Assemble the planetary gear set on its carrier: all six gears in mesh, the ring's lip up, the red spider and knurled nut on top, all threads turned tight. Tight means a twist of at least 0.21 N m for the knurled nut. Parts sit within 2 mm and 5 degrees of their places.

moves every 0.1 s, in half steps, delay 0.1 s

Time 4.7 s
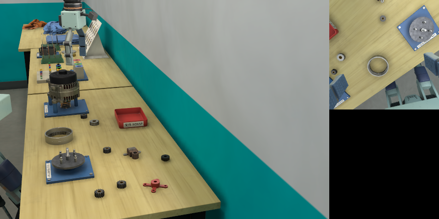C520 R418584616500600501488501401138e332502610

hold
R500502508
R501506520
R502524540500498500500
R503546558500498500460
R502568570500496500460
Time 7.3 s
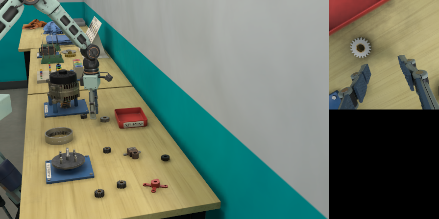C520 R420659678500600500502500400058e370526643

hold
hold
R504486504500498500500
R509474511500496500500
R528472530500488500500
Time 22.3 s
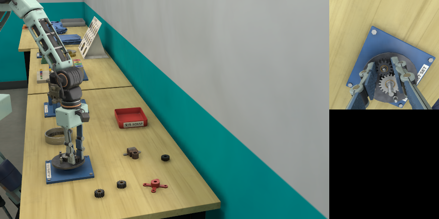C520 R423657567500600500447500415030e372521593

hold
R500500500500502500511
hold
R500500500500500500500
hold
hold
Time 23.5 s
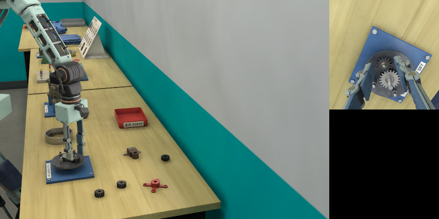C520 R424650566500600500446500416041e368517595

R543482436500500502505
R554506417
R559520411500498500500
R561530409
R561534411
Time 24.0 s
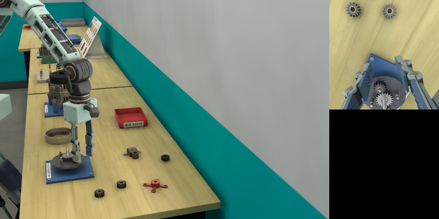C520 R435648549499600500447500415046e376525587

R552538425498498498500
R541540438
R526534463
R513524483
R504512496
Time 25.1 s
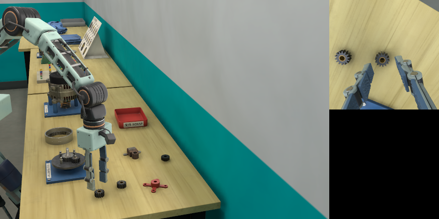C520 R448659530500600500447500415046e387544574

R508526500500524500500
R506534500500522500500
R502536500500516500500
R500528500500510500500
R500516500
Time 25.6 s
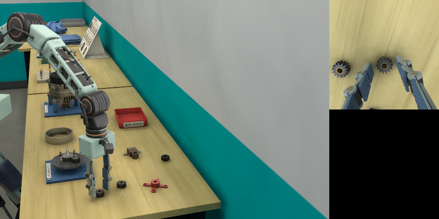C520 R449667530499600500434500425046e390549574

R500506500
hold
hold
R500500500500500500471
hold
hold
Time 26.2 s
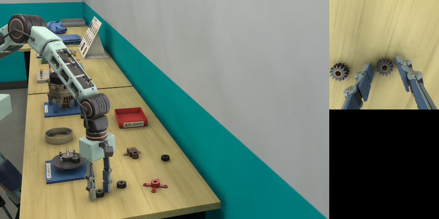C520 R449668530500600500434500425040e391550574

hold
hold
hold
hold
hold
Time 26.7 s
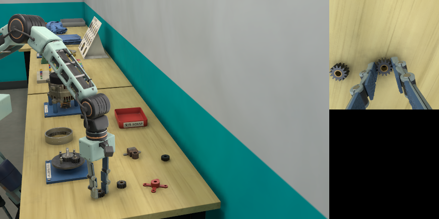C520 R449668530500600500434500425030e391550574

R498488502
R494476508
R481460525500498500500
R468450544500496500500
R455446562500494500500
R446452569500494500500
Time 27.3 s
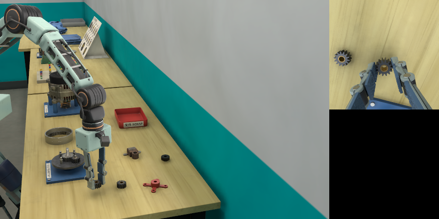C520 R444659537500600500435500424030e384536580

R442454573502494502500
R440454571502494502500
R438454567502492502500
R432456567502492502500
R431460564502494502500
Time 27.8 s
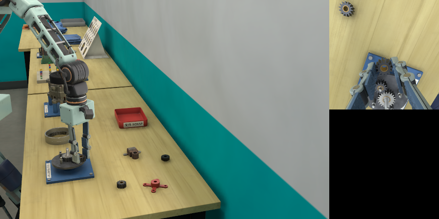C520 R427646556501600500440500420030e368518592

R431466564502494502500
R433478563500494502500
R441494557500494502500
R458520542
R477540525502498502500
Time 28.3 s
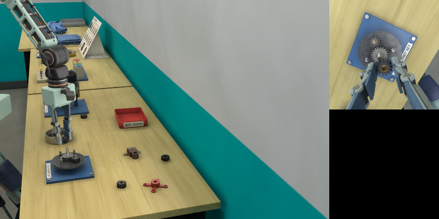C520 R411640571501600499445500417030e354509599

R489540511
R496528504500498500500
R500512500
hold
hold
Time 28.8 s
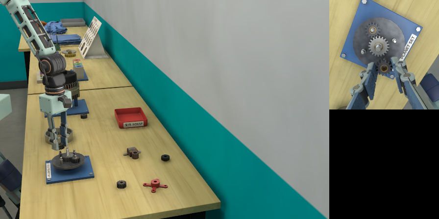C520 R408648575500600500446500416030e357511599

R500506500
R500514500
R500518500
R500518500
R498516500
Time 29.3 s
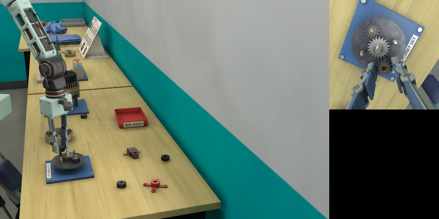C520 R408652575500600500446500416030e360512598

R500516500
R500518500
R500520500
R500516500500498500500
R500510500
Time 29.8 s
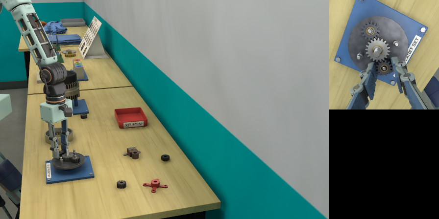C520 R408657575500600500446500416030e363514597

hold
R500502500
hold
hold
R500502500500500500511
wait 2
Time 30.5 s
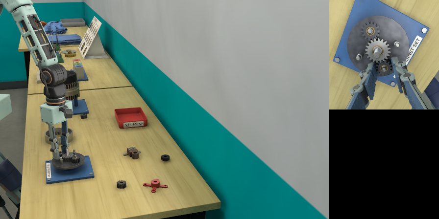C520 R408657575500600500447500415032e364515597

hold
hold
hold
R500486500
R500468500
R504446498500498500500
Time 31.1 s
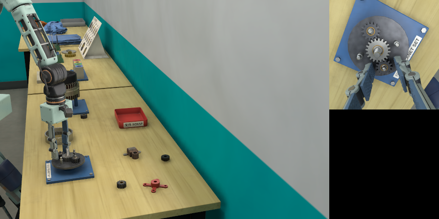C520 R408654575500600500447500415041e362513598

R512434493500494500500
R537442480500484500500
R562462465500474500505
R582490456502466502500
R593506451500458502500
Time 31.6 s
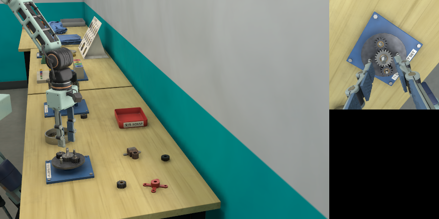C520 R420642568500600500463500407046e361513596

R597518449500452500500
R597524451500450498500
R597526451500450498500
R595524453500450498500
R593528451498452498500
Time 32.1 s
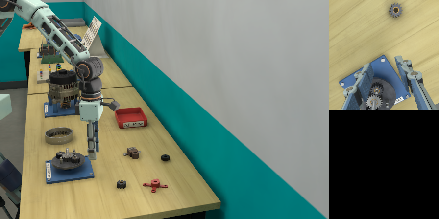C520 R446648554499600501509501400046e379530583

R589534451498456498500
R578538456498464498500
R562538465500474498500
R539532478500484498500
R521524487498492498500
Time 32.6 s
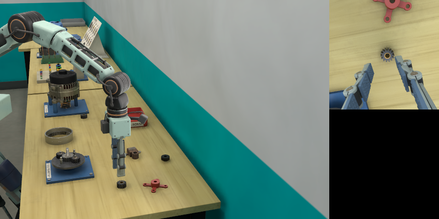C520 R464656544499600501537501407046e390548575

R508512496
hold
hold
hold
R498514502
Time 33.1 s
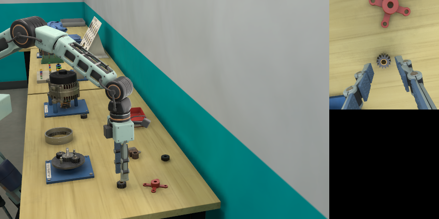C520 R465659543500600500539500408046e392552574

R498528502
R498538502
R500534500
R498526500
R500516500
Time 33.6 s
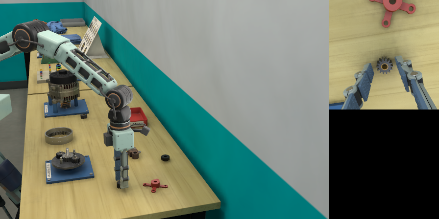C520 R465667544499600500539500408046e394556574

R500508500
hold
hold
R500498500500500500471
hold
R500500500
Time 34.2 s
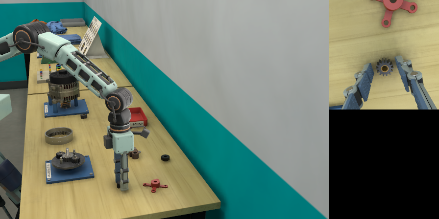C520 R465668544500600500539500408046e394556574

hold
hold
hold
hold
hold
hold
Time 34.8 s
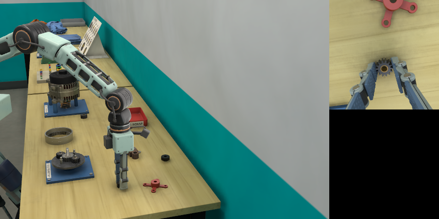C520 R465668544500600500539500408030e394556574

hold
hold
hold
R498488502
R494476506500498500500
R477462521500492500500
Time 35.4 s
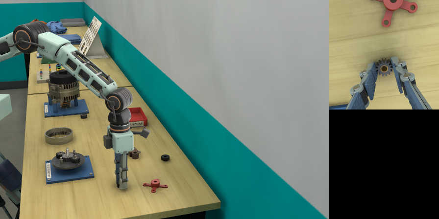C520 R465666544500600500539500408030e393554574

R458454536500484500500e469428524
R441452549500478500500
R431454554502474502500
R427458554502470502500
R425458554502468502500
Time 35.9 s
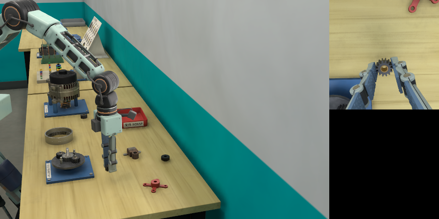C520 R453656554501600500553499415030e384537579

R423456556500466502500
R427460556500468502500
R425470558502470502500
R425484556502472502500
R431500546502478502500
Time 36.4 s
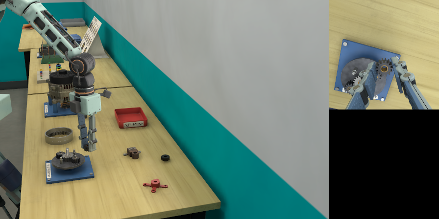C520 R430645571501600500578499437030e364516588

R446512535500484502500
R467518522500490502500
R483518513502494502500
hold
R498504500
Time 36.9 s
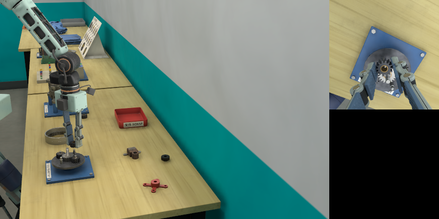C520 R420648578500600500584500446030e361514590

hold
hold
R500504500
R498510502
R498516502
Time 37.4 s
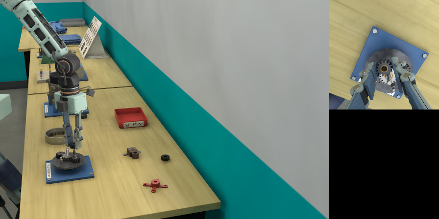C520 R419649578500600500584501446030e361514589

R500518500
R500516500
R500516500
R500518500
R500520500
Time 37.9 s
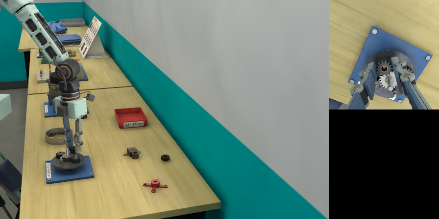C520 R419655578500600500584500446030e365517588

R500516500
R500512500
hold
hold
hold
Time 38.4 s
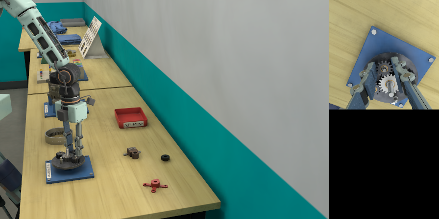C520 R419657578500600500584500446030e366518588

R500500500500502500511
hold
hold
hold
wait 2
R500486500
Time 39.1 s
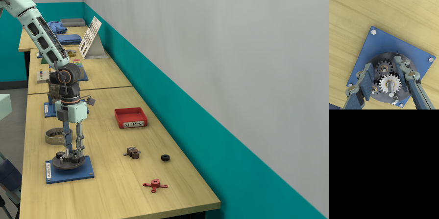C520 R419657578500600500584500446041e366518588

R500470502
R500454508
R497448522500498500500
R493462554500496500500
R490480584500494500505
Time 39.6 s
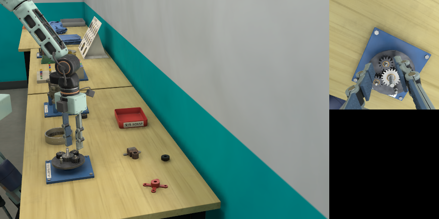C520 R419648580500600500584500446041e360514590

R489496604500492500500
R488506608500490500500
R488512610500490500500
R486512611500490500500
R488512612500490500500
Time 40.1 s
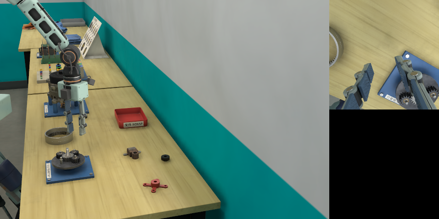C520 R416648610500600499589500453046e359511604

R488514610502488500500
R488516610502488500500
R486516609502488500500
R486514611502488500500
R486512607502488500500
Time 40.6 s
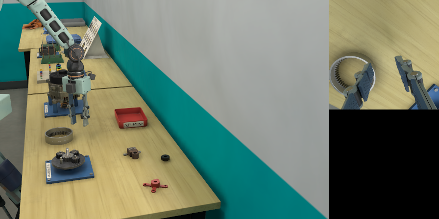C520 R412652641500600499593500464046e364514616

R484512609502488500500
R484512613500488500500
R486510609500488500500
R486508609502488500500
R486508611502490500500
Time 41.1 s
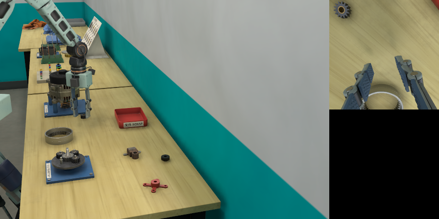C520 R408655671500600499597500474046e368520631

R488510608502492498500
R489512596502492498500
R490512580502494500500
R493512554
R496512532502498500500
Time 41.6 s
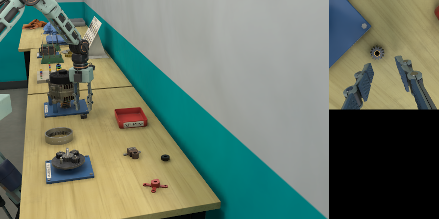C520 R405657696500600499598500481046e371527644

R499508512
hold
hold
hold
R496512496500508500500
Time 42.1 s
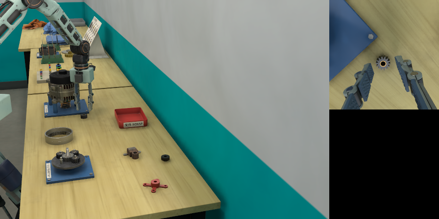C520 R405659699500600500598500482046e371528645

R492526494500514500500
R494536496500514500500
R496536498500510500500
R498528498
R500518498
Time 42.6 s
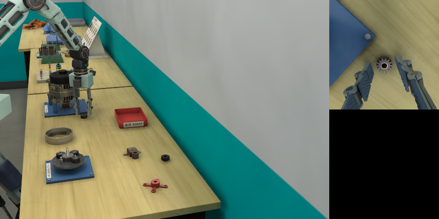C520 R404666698500600500596500472046e373532648

R500508500
hold
hold
R500500500500502500471
hold
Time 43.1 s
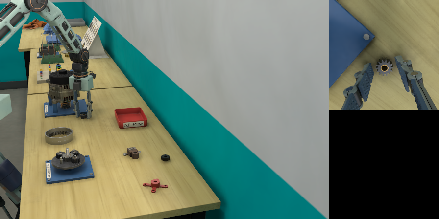C520 R404668698500600500596500472046e373532648

hold
hold
hold
hold
hold
